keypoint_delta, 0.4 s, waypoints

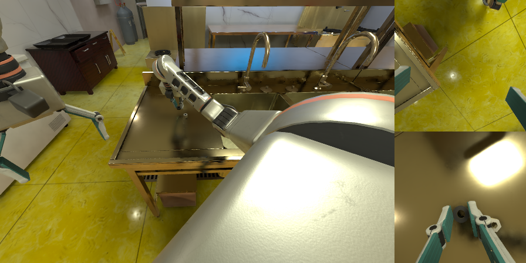R -107 463 710, 10 92 38, 96 2 -28, 26. L -289 269 206, 0 100 0, -68 0 -73, 144. Camera 514, 0 69 73, 100 0 0

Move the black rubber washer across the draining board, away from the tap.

R471500395476502486468501515 L500500500
